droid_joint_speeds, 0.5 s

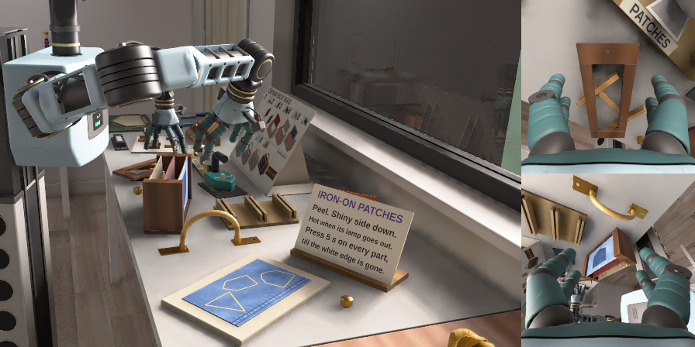R joints 118 43 -108 100 -45 84 10, 408 -105 243, -28 32 -90, -75 -66 0, 85, tips 19 -51 131, 19 50 131, -19 51 131, -19 -50 131. L joints 98 134 -107 136 -102 87 -34, 209 463 67, 0 0 -100, 80 -60 0, 112, tips 19 66 131, 19 -66 131, -19 -66 131, -19 66 131. Torso joints 657. Base. Camera 454 -1376 603, 3 95 -32, 100 -2 3

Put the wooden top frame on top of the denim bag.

[0.00, 0.00, 0.00, 0.00, 0.00, 0.00, 0.00, 0.00, 0.000, -0.031, 0.000, 0.000, 0.031, 0.000, 0.000, 0.029, 0.000, 0.000, -0.032, 0.000, 0.00, -0.04, -0.23, -0.07, -0.15, -0.17, 0.03, 0.00, 0.000, 0.000, 0.000, 0.000, 0.000, 0.000, 0.000, 0.000, 0.000, 0.000, 0.000, 0.000, -0.002, 0.000, 0.000, 0.000]
